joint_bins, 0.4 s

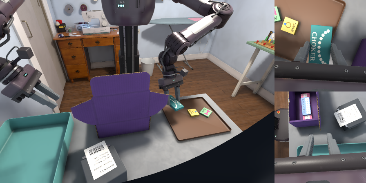R joints 97 30 -128 41 -60 63 -165, 625 -271 1060, -7 57 -82, 99 12 0, 30. L joints 64 43 -91 102 -68 -46 -14, 487 192 912, 37 16 -91, 40 -92 0, 48. Torso joints 855. Base. Camera 1003 -33 1371, -79 8 -60, 9 100 1

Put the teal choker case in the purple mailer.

128 128 128 128 128 128 128 70 139 133 126 142 142 141 71 86 128 128 128 128
